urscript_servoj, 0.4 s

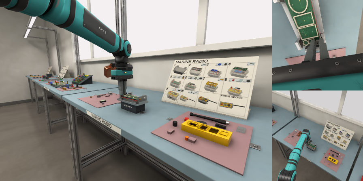R joints -26 6 95 0 78 -67, 649 293 83, 0 0 -100, -100 -6 0, 11. Camera 277 -254 216, 64 75 -18, 76 -65 -1
servoj([-0.4618, 0.1060, 1.6620, 0.0012, 1.3700, -1.1730])
rq_move(230)

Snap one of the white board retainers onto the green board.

servoj([-0.4611, 0.1087, 1.6721, 0.0016, 1.3592, -1.1739])
rq_move(255)
